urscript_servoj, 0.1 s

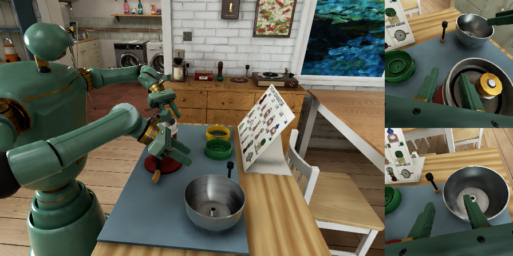R joints 105 51 -88 109 -149 71 39, 654 -209 203, 78 14 -61, 17 -99 -1, 50. L joints 102 43 -81 117 -135 62 21, 571 50 215, 58 -56 -59, -70 -71 -3, 36. Torso joints 239. Base. Camera 720 -783 593, -8 89 -45, 100 9 1
servoj([1.8360, 0.8953, -1.5302, 1.9071, -2.6060, 1.2415, 0.6830]) # right
rq_move(138) # right
servoj([1.7729, 0.7466, -1.4149, 2.0466, -2.3520, 1.0776, 0.3706]) # left
rq_move(172) # left
set_torso([0.239])
set_base([0.000, 0.000, 0.0000])

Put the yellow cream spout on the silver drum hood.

servoj([1.8362, 0.8933, -1.5307, 1.9056, -2.6065, 1.2422, 0.6829]) # right
servoj([1.8016, 0.7609, -1.3944, 2.0070, -2.2693, 1.0791, 0.2992]) # left
